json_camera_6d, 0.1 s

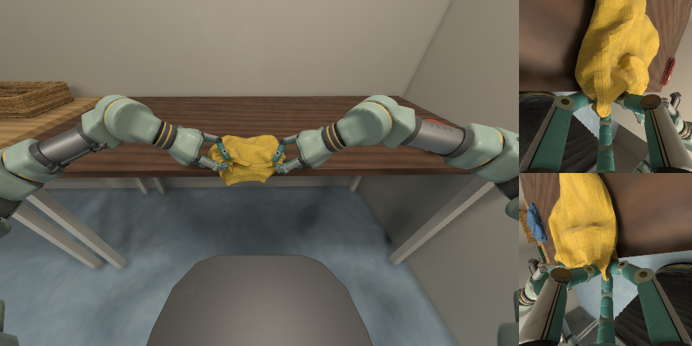R 55 -26 493, -68 32 66, 33 94 -11, 9, tips 0 -15 145, 13 4 146, -6 7 143. L -104 -31 501, 67 32 67, 32 -94 12, 11, tips 0 16 145, 11 -6 144, -11 -6 144. Base. Head 0 40. Camera 1132, 0 -76 -65
{"right": {"position": [0.055, -0.026, 0.493], "rotation": [0.657, -0.143, 0.740, 0.330, 0.937, -0.112], "gripper": 0.009, "thumb": [0.000, -0.015, 0.145], "index": [0.013, 0.004, 0.146], "middle": [-0.006, 0.007, 0.143]}, "left": {"position": [-0.104, -0.031, 0.501], "rotation": [-0.665, -0.136, 0.734, 0.324, -0.939, 0.119], "gripper": 0.011, "thumb": [0.000, 0.016, 0.145], "index": [0.011, -0.006, 0.144], "middle": [-0.011, -0.006, 0.144]}, "base": [0.000, 0.000, 0.000], "head": [0.000, 0.699]}

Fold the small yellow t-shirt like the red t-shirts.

{"right": {"position": [0.055, -0.028, 0.492], "rotation": [0.657, -0.143, 0.740, 0.330, 0.937, -0.112], "gripper": 0.056, "thumb": [0.000, -0.035, 0.146], "index": [0.030, 0.018, 0.146], "middle": [-0.032, 0.017, 0.147]}, "left": {"position": [-0.103, -0.034, 0.499], "rotation": [-0.665, -0.136, 0.734, 0.324, -0.939, 0.119], "gripper": 0.054, "thumb": [0.000, 0.034, 0.147], "index": [0.030, -0.018, 0.146], "middle": [-0.030, -0.017, 0.147]}, "base": [0.000, 0.000, 0.000], "head": [0.000, 0.699]}
